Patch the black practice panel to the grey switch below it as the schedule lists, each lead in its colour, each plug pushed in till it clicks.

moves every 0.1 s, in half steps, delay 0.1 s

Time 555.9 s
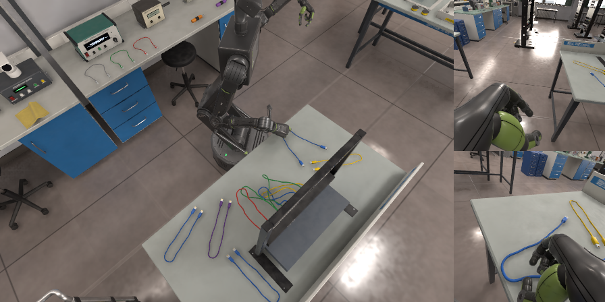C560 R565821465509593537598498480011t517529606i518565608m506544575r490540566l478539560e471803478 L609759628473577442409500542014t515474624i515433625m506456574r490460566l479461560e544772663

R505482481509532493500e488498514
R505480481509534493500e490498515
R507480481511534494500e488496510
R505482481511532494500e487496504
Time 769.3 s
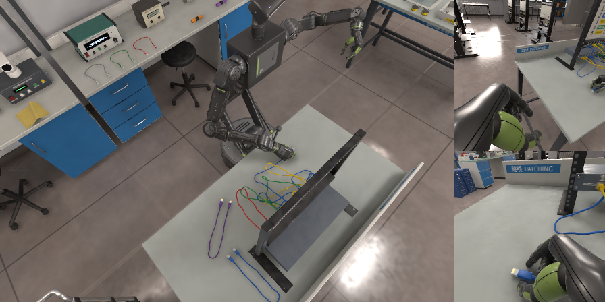C560 R576827433546576545571500429015t515526625i515568625m507544574r490540566l478539559e463790452 L657760551446577465446500584014t515474624i515433626m507456574r490460566l479461560e617758628

hold
hold
R496498501t498500500
R496492501t499505500i500496501
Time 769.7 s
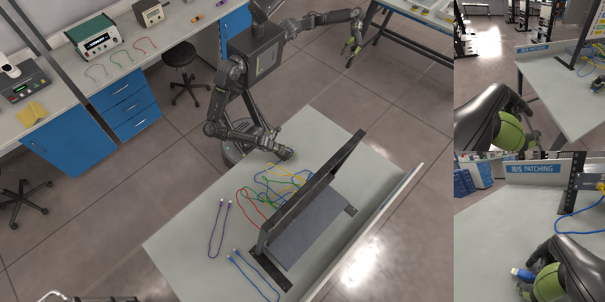C560 R576827434546576545571500429014t516526625i515568625m507544574r490540566l478539559e463790452 L657760551446577465446500584014t515474624i515433626m507456574r490460566l479461560e617758628

Ri500496500
R498494500t500505500i500495500
Rt500505500i501493500
Rt499505500i500495500
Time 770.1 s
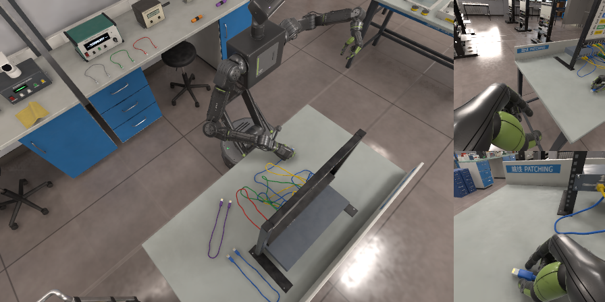C560 R576826434546577545570500429006t515532625i516562626m507544574r490540566l478539559e463790452 L657760551446577465446500584014t515474624i515433626m507456574r490460566l479461560e617758628

Rt500505500i501494500
Rt500502499i500497499
Rt501505498i501493498m500500498r500500499l501500499
R498500500t501507497i501492497m500500497r500500497l501500497
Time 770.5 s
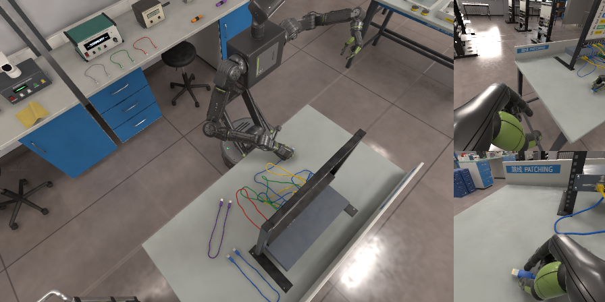C560 R576826434546577545570500429003t515533625i516559626m507544574r490540566l479539559e463790452 L657760551446577465446500584014t515474624i515433626m507456574r490460566l479461560e617758628

R498504500t501509498i501492498
R498508500m500500497r500500497
R498510502t500508498m500500497r500500497l500500498
R498512502m500500497l500500498
